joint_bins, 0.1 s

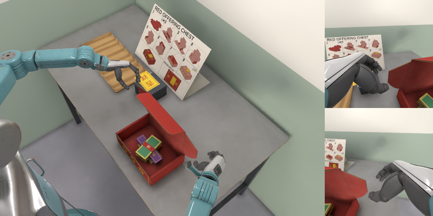R joints 79 53 -73 85 81 -38 51, 641 -230 212, 9 63 -77, 99 -14 0, 46, tips 15 16 124, 21 77 126, 4 78 125. L joints 77 55 -71 91 75 -39 58, 627 217 218, 11 -63 -77, -99 -14 -3, 44, tips 15 -17 124, 21 -76 126, 4 -77 126. Torso joints 294. Base. Camera 268 -492 1173, 33 46 -83, 80 -60 -1

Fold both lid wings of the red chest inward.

128 128 128 128 128 128 128 122 128 128 128 128 128 128 128 128 128 128 127 129 126 131 127 124 122 128 128 128 128 128 128 128 128 128 128 128 128 128
